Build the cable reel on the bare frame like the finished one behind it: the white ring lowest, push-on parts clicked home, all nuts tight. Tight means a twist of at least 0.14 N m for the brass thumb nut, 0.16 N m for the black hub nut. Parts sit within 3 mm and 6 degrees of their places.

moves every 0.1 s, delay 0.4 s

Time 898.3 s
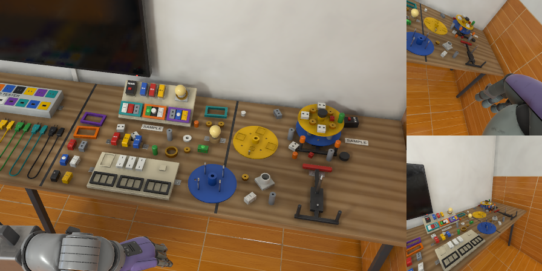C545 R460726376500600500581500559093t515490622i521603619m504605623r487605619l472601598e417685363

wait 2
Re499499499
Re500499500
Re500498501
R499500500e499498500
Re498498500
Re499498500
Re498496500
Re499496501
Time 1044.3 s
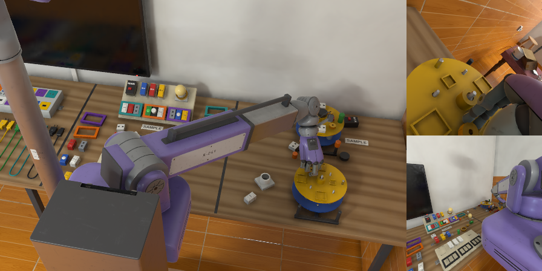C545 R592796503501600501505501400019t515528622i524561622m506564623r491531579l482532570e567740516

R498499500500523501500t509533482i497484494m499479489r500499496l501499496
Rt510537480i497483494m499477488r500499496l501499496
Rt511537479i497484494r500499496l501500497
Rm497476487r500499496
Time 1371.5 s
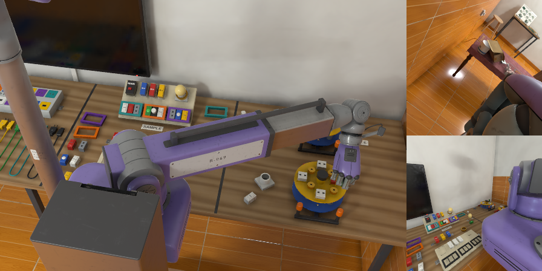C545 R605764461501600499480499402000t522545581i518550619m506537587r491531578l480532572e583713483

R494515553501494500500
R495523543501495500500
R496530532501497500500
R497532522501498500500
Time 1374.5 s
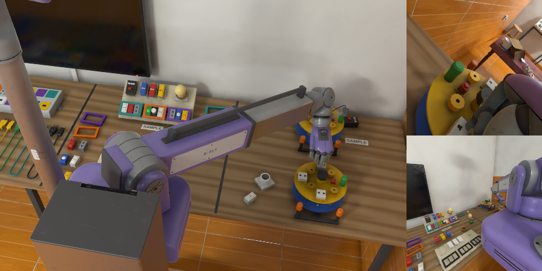C545 R602790509501600499497499400000t521544580i517554621m506537587r491531578l481532571e578737523

R514465447500506501500
R516481439500507501500
R518492436499507500500
R518498434499507500500i500499500
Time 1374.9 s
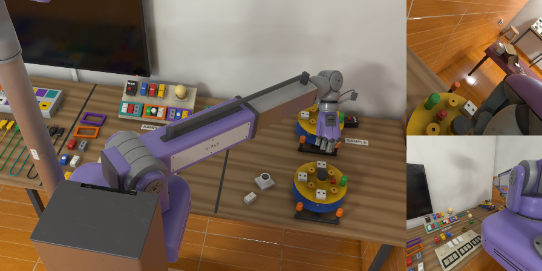C545 R603769503502600499496499400000t521544580i518551620m506537587r491531578l481532571e578719519

R517500435499507500500
R516499438500506500500i499500500
R514500445500506499500
R511503458
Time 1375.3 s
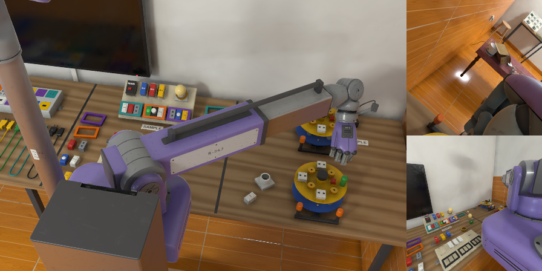C545 R609762480501600499487500401000t521544580i518550619m506537587r491531578l481532571e585711500

R507507470499503500500
R504506485
hold
hold
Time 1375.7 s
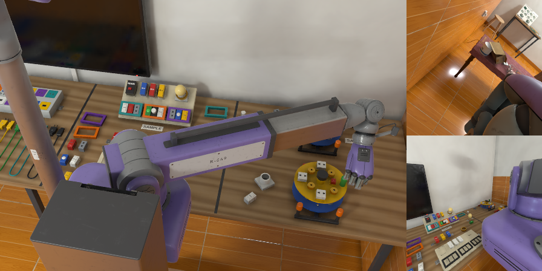C545 R614762459501600500480500402000t521544580i518550619m506537587r491531578l481532571e591711480

hold
hold
hold
Rt500500502i500503501m500500501
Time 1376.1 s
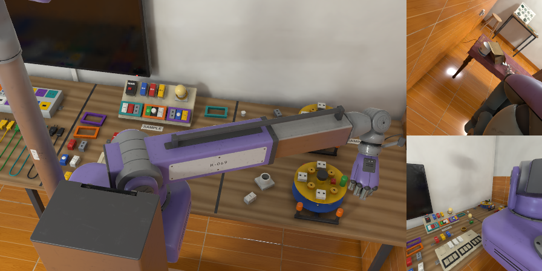C545 R616764451500600499477499403000t521544580i518550619m506537587r491531578l481532571e594713473

Rt499498513i499516504m499504507r500501503l500501501
Rt496480535i500535504m498525529r498512526l498506514
Rt494458539i501541501m498548535r497534541l494525531
Rt495448527i504538496m499555526r495561537l491552531
Rt498465509m500541509r497557518l493558515
Rt499481500m500526500r501538502l495546498
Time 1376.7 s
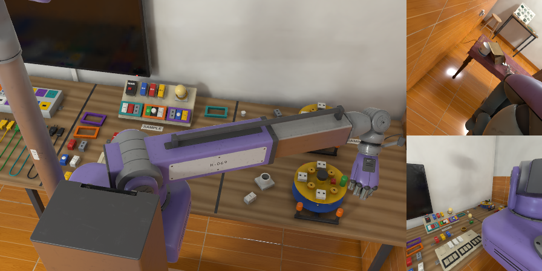C545 R616764451501600499477499403000t521544588i517559622m506539591r491532580l481532571e594713473

Ri501503499r501518496l501520494
Rr501509497l501508497
Rm500502500l501504498
hold
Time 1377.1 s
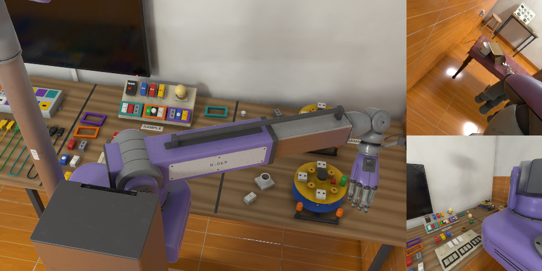C545 R616764451501600499477499403085t516497623i520601620m504593624r486586623l472578606e594713473

Rr500501500
hold
hold
hold
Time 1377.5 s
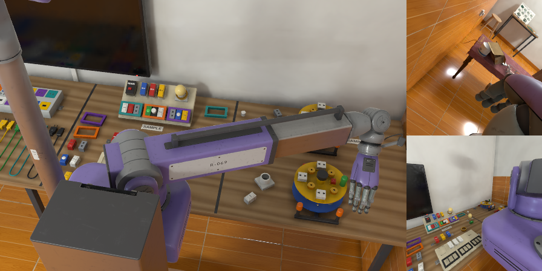C545 R616764451501600499477499403093t515490622i521604619m504605623r487604619l472600599e594713473

hold
hold
hold
hold
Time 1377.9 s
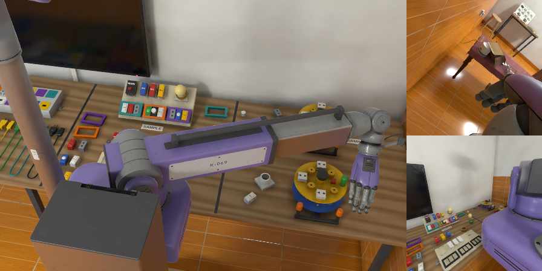C545 R616764451501600499477499403093t515490622i521604619m504605623r487606619l471602598e594713473

hold
hold
hold
hold
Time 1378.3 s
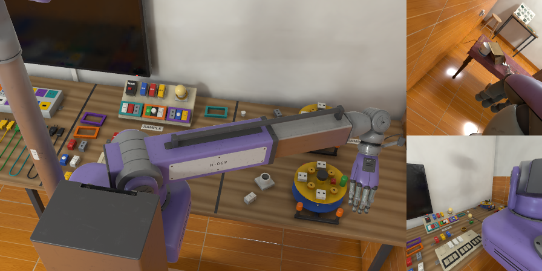C545 R616764451501600499477499403093t515490622i521604619m504605623r487606619l471602598e594713473

done
